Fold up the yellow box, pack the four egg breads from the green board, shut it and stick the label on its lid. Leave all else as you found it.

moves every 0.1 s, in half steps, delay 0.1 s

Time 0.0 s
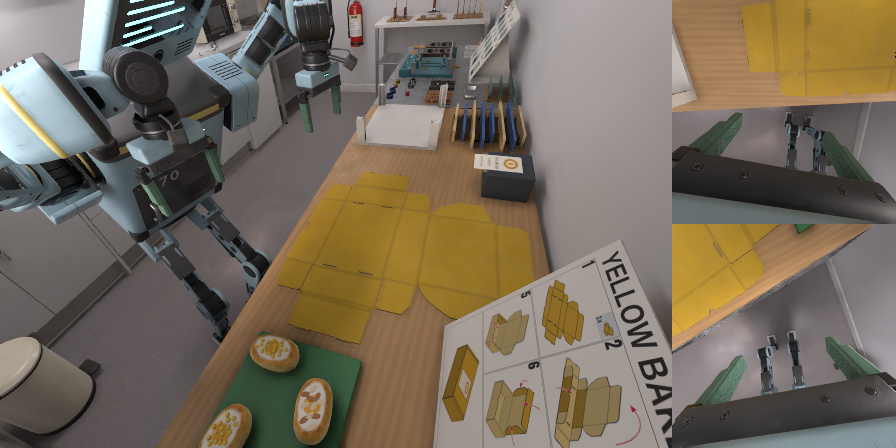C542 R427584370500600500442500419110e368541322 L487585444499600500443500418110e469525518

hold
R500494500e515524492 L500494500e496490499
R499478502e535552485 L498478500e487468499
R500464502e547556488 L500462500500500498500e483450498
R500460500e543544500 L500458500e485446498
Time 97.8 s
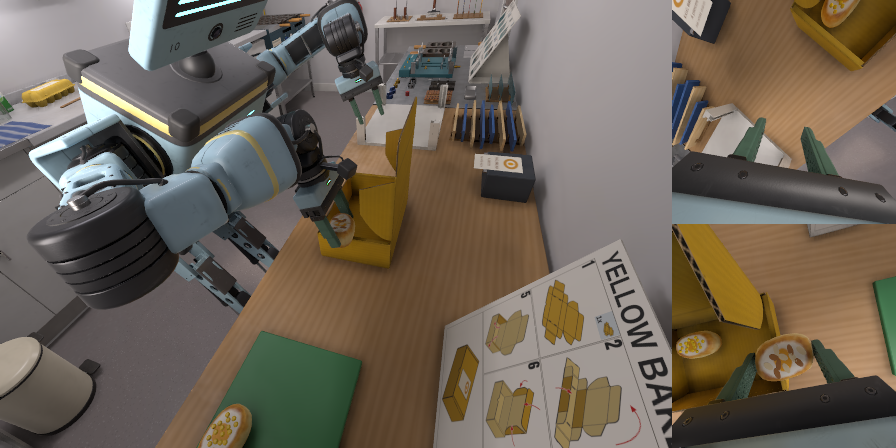C542 R497610369532594488467499405075e441552305 L519592460530595503405531489050e498543535

R536502598
R522502560
R509500520
hold
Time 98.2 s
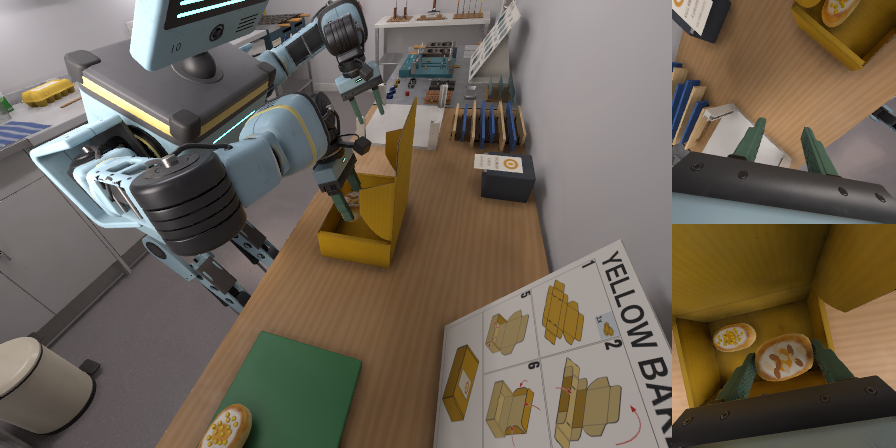C542 R503610386532594488467499405075e457552320 L519592460530595503405531489050e498543535

hold
hold
hold
R518530492
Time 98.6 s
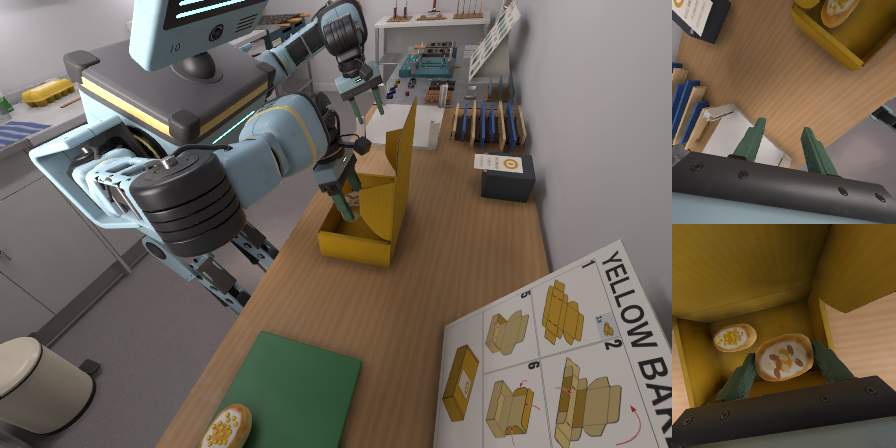C542 R504610386533594489468500405075e457552320 L519592460530595503405531489050e498544535

R537560486e510528502
R539574485
R532572488
R525564491
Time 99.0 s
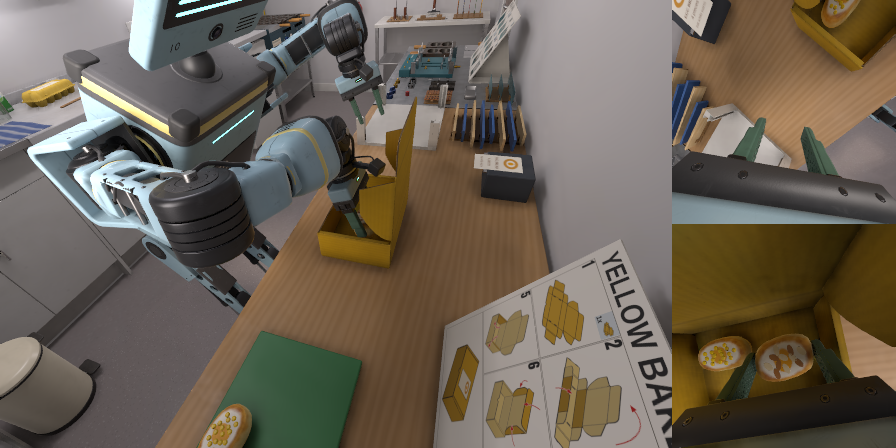C542 R510620383533594489468500405075e459557321 L519592460530595503405531489050e498543535

R520550491500500500516
R513528494
hold
hold
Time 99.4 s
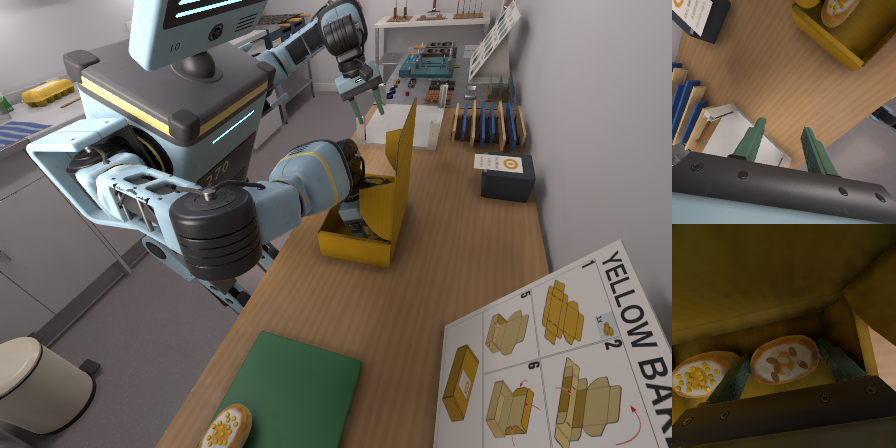C542 R514631382532594489467500405091e460564321 L519592460530595503405531489050e498543535

R495492502
R483454510e495466498
R468412516
R457400521
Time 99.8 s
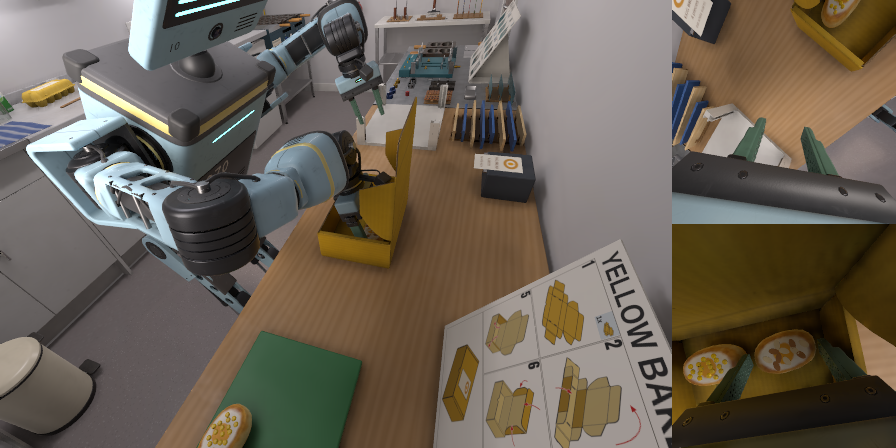C542 R513627383532594489467500405091e460561321 L519592460530595503405531489050e498543535

R451414513500500500518
R455440478
R457468438e445480445
R455490408e424492426
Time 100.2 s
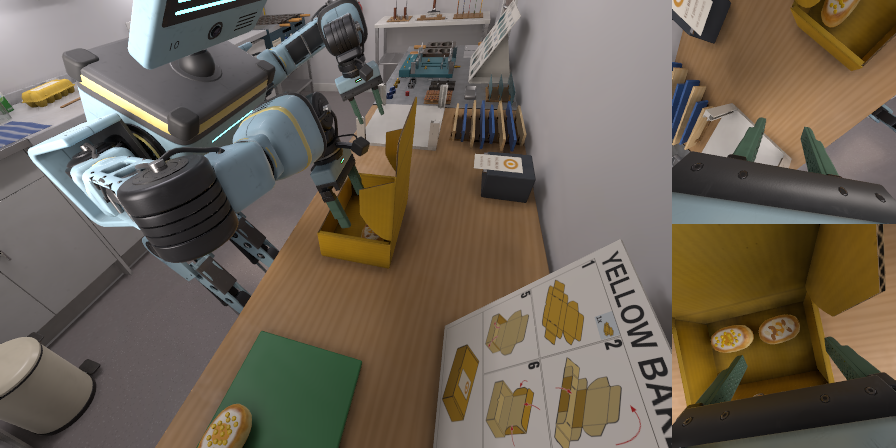C542 R503609383533594489468500405109e455552318 L519592460530595503405531489050e498543535

R454500396
R451504393501502502500
R447508394499506503500
R441510397498508501500
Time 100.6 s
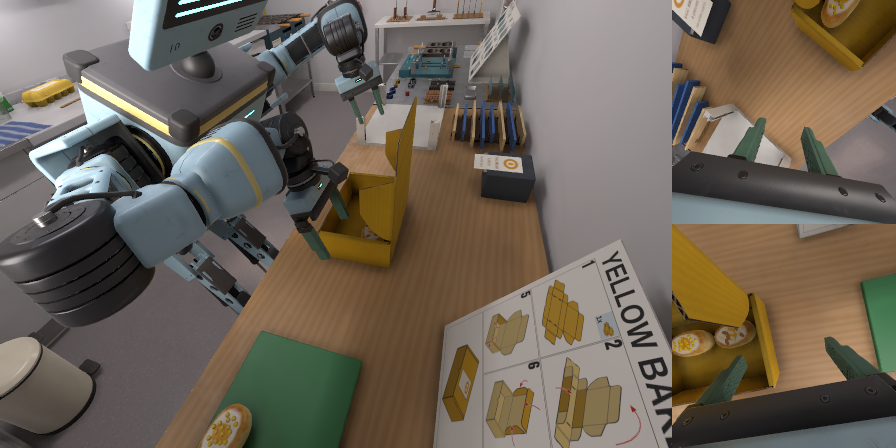C542 R491608359533594489467500406109e436553301 L519592460531595503405531489050e498543535

R438510398500508500500e379524448
R436510399500508500500e373520460
R436510399500508500500
R436510399499508503500
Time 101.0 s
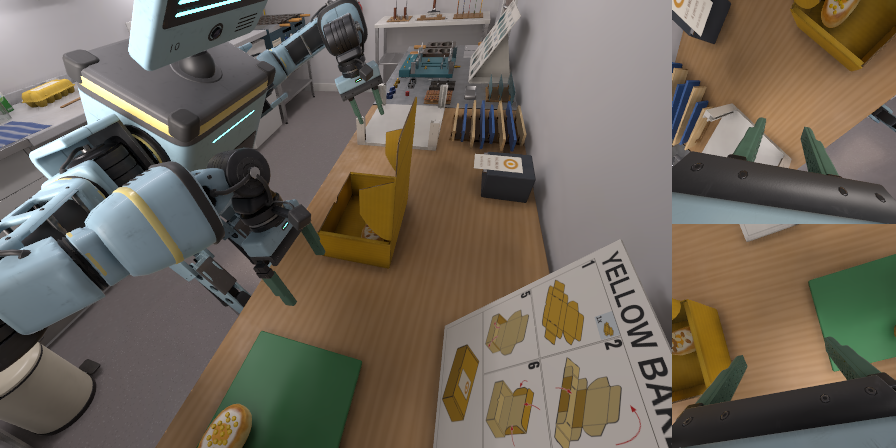C542 R478610336533594487461500408109e409558289 L519592460530595503405531489050e498543535

R436510399499508503500
R437510401500508500500
R436510399500508500500
R436510399498508501500
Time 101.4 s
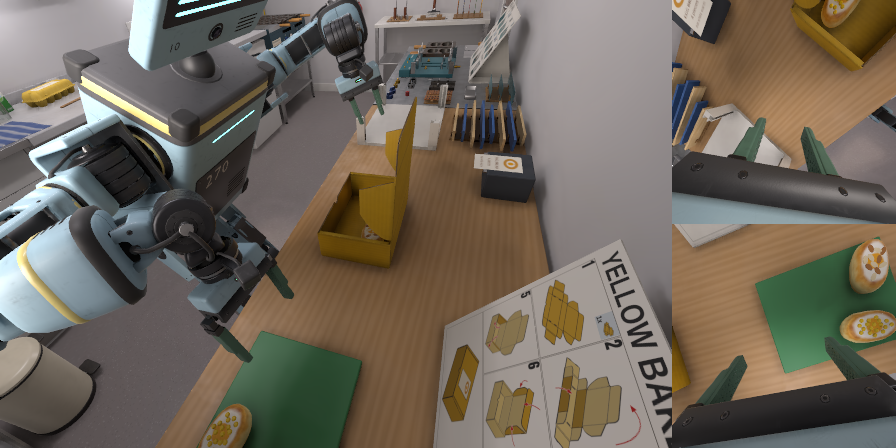C542 R464612314531594485456500410109e381566287 L519592460530595503405531489050e498543535

R436510399498508501500
R436510399500508500500e417528534
R441508406500508500500e433528532
R464506444
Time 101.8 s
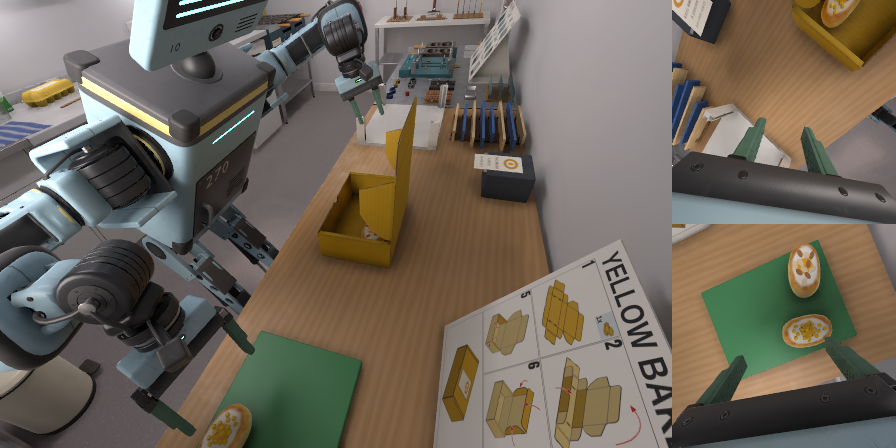C542 R452614294531594483452500412109e359572293 L519592460530595503405531489050e498544535

hold
R500502500
hold
R501504497
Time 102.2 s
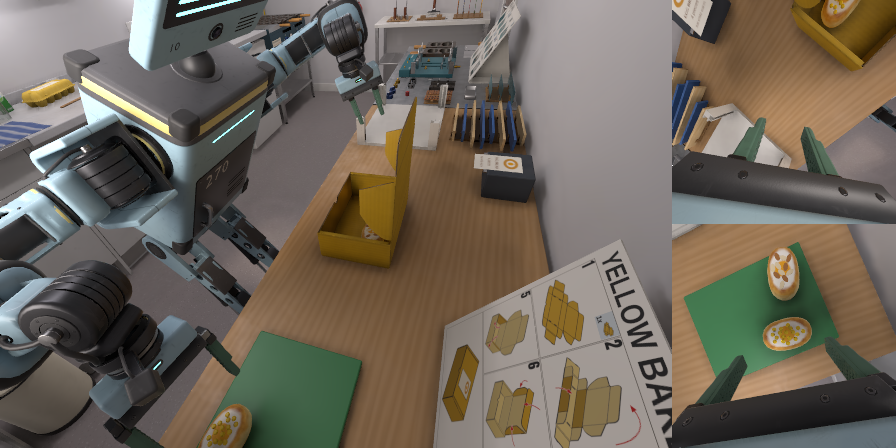C542 R448615286530594483450500413109e354574296 L519592460530595503405531489050e498543535

R514528487500502500500
R524556476
R525566478
R520558485500502500468
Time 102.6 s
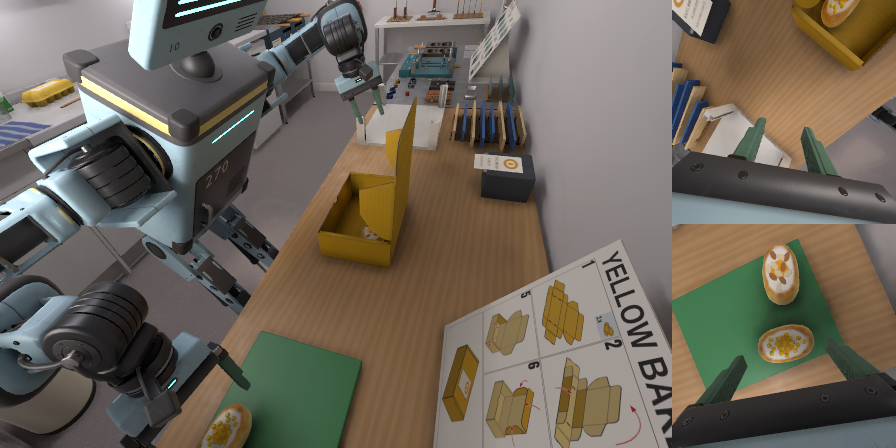C542 R451623283530594482449500414109e357574294 L519592460530595503405531489050e498543535

R512534493
R504512498
hold
hold
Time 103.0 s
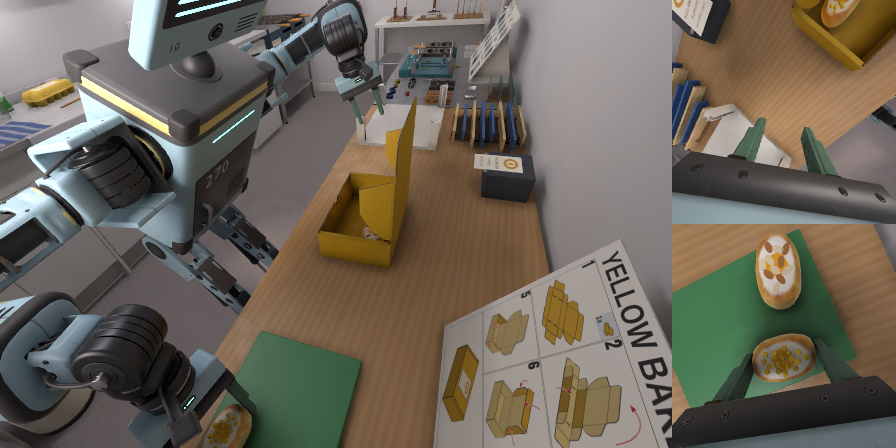C542 R453629282530594482448500414077e360573293 L519592460530595503405531489050e498543535

R500500500500498500497
hold
hold
R500492500
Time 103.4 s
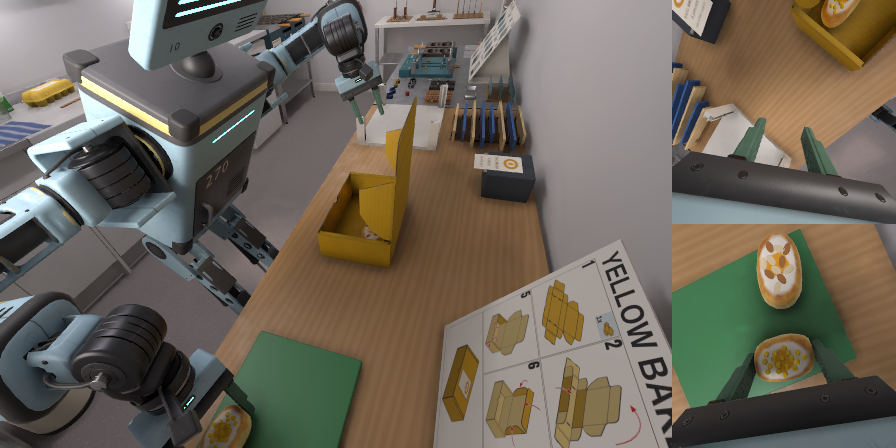C542 R453629282530594482449500414075e360573293 L519592460530595503405531489050e498543535

R502456504
R508420514
R524428544500498500500
R541458574500494500500
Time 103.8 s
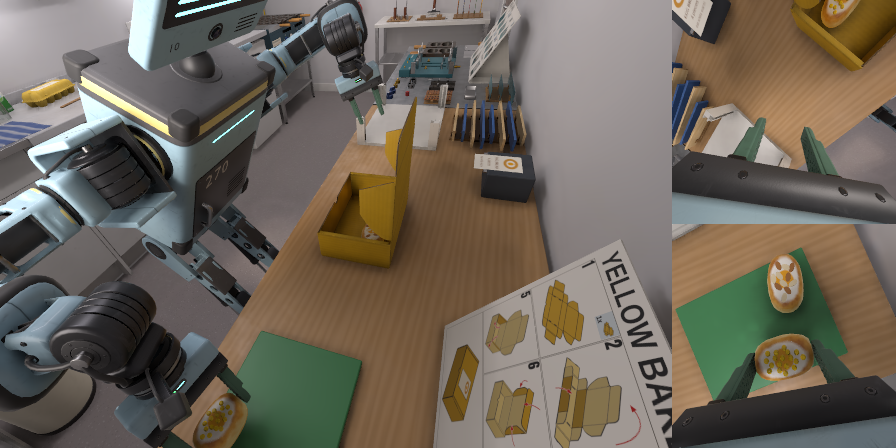C542 R455618284530594482449500414075e360572293 L519592460531595503405531489050e498543535

R554478592498492501500
R557486600500492500500
R556490602500490500500
R556490602500490500500e597470486 Le500500500
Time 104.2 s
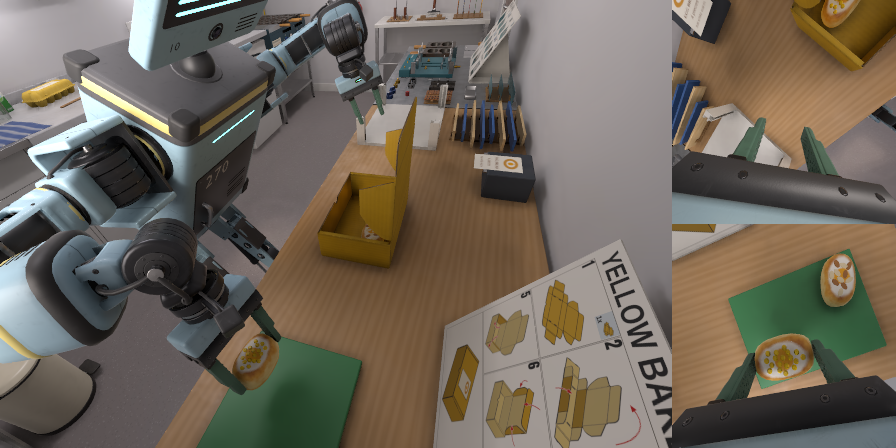C542 R466613305531594484454500411075e373569288 L519592460530595503405531489050e498543535

R556488602500492500500e606464493
R558486601500492500500e611464499
R557490604502490499500e613468509
R558490601502490499500e615470519
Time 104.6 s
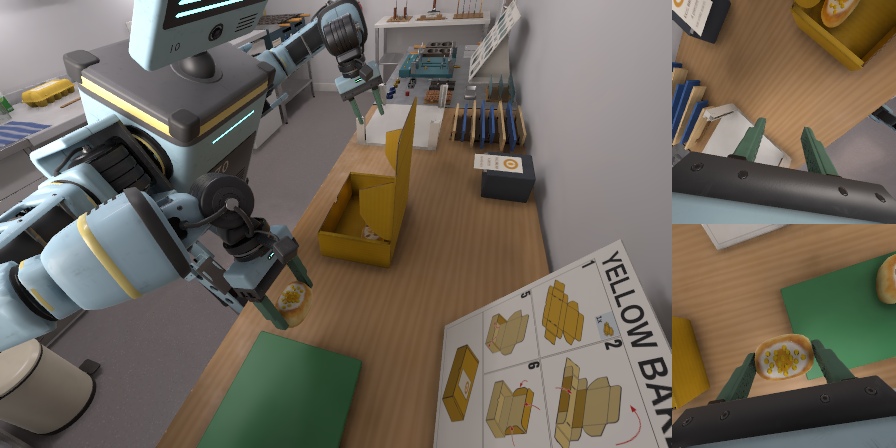C542 R478611328532594486460499408075e397562287 L519592460531595503405531489050e498543535

R556490602500490500500e618472529
R555490605500492500500e618476540
R550494605502494499500e612476551
R547496606e607478560
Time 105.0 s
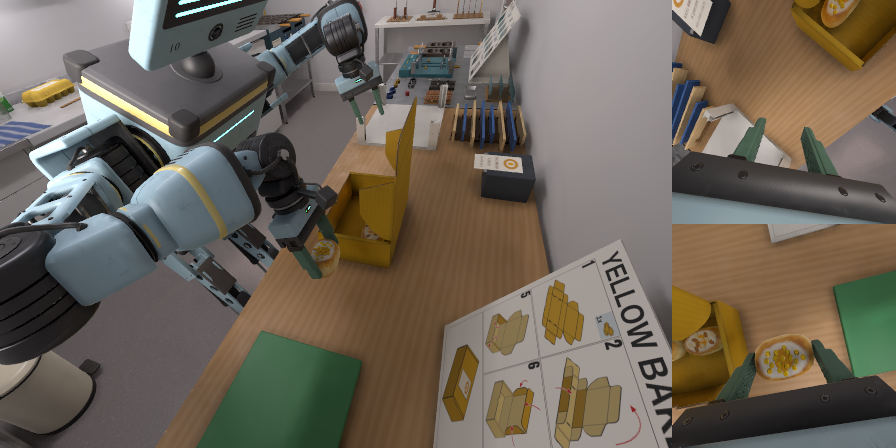C542 R490609351532594488466499406075e423555293 L519592460530595503405531489050e498543535

R545498607e605484570
R543502608e599490577
R541500609e592490584
R541500609499498498500e583492588
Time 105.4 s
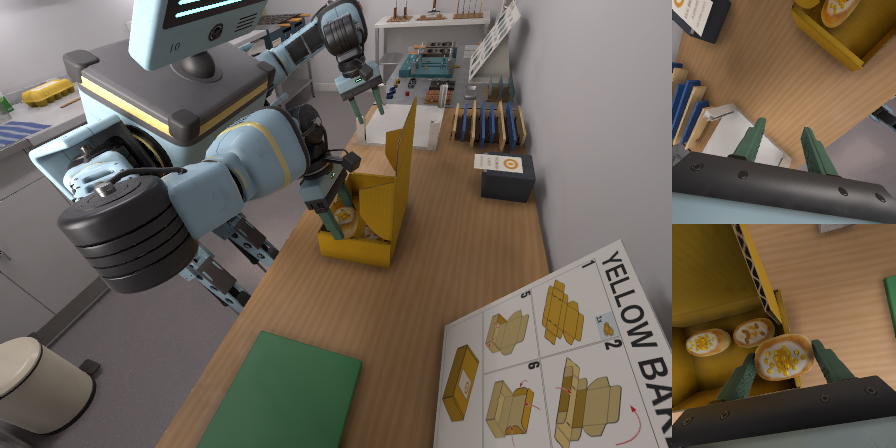C542 R498609371532594488467500406075e446551308 L519592460531595503405531489050e498543535

R541502609e573494592
R541502609e565496598
R541498609e557500599
R537500599e546502594
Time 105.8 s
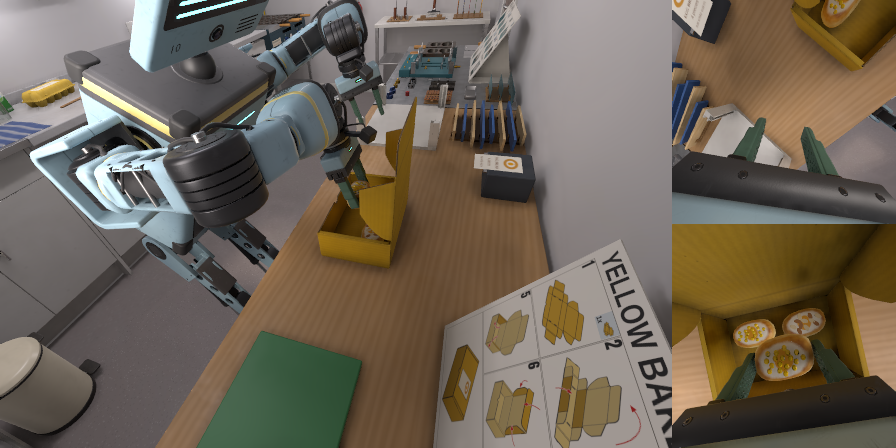C542 R508610399532594488468499405075e463550330 L519592460530595503405531489050e498544535

R523500562
hold
R501500497
hold
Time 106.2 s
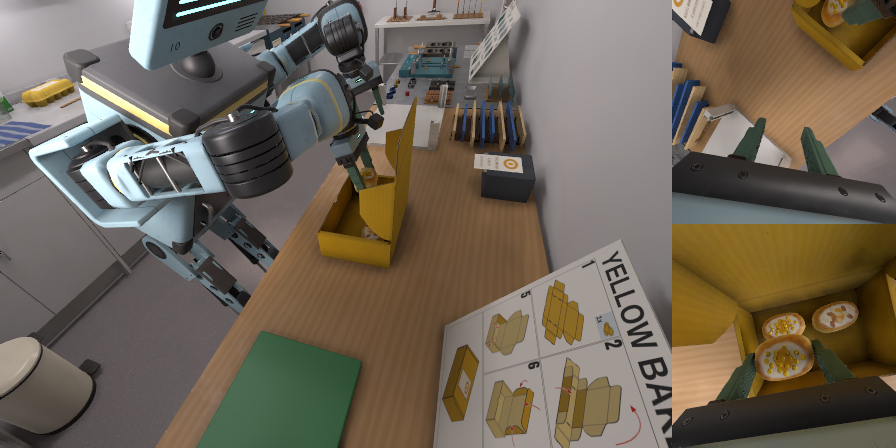C542 R512610410532594488468499405075e469550343 L519592460530595503405531489050e498543535

hold
hold
R495532502
R486564504
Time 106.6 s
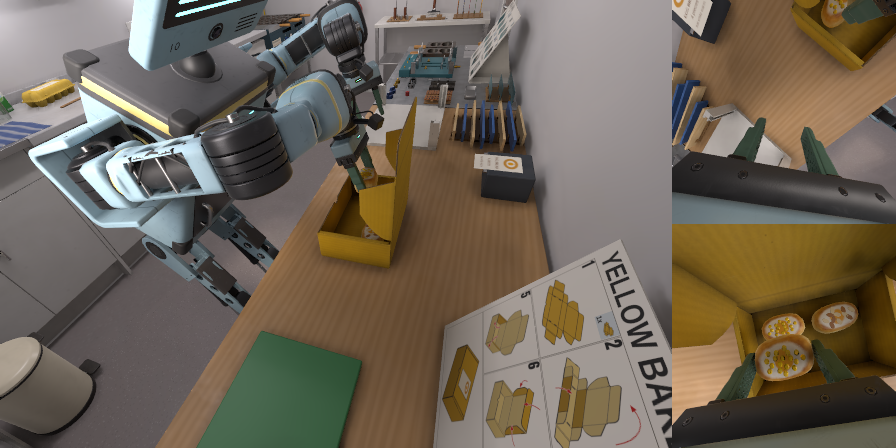C542 R512610410533594489468500405075e469550343 L519592460530595503405531489050e498543535

R483576505
R486570504
R490562502e505530502
R496550502500500500515e504520505
